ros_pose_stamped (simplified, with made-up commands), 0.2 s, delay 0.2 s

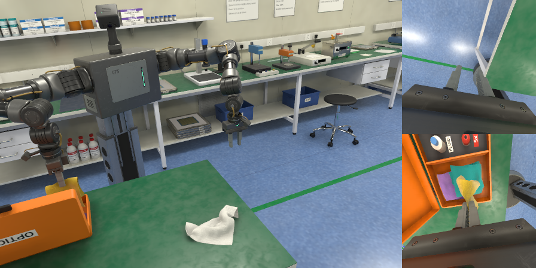R 329 -465 182, 0 0 -100, -95 31 0, 4. L 574 256 133, 0 0 -100, -37 -93 0, 35. Base. Camera 1352 -677 777, -66 61 -43, 70 71 -6
right_pose: {position: {x: 0.3289, y: -0.4648, z: 0.1819}, orientation: {x: -0.586, y: 0.811, z: 0.002, w: 0.000}}
right_gripper: {position: 0.0035}
left_pose: {position: {x: 0.5740, y: 0.2561, z: 0.1327}, orientation: {x: -0.982, y: 0.191, z: -0.001, w: 0.000}}
left_gripper: {position: 0.0346}
base: {forward: 0.0000, left: 0.0000, turn_left: 0.000}

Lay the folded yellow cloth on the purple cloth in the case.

right_pose: {position: {x: 0.3147, y: -0.4849, z: 0.1769}, orientation: {x: -0.556, y: 0.831, z: -0.001, w: -0.001}}
right_gripper: {position: 0.0000}
left_pose: {position: {x: 0.5743, y: 0.2565, z: 0.1324}, orientation: {x: -0.982, y: 0.191, z: -0.001, w: 0.000}}
base: {forward: 0.0001, left: 0.0000, turn_left: 0.001}
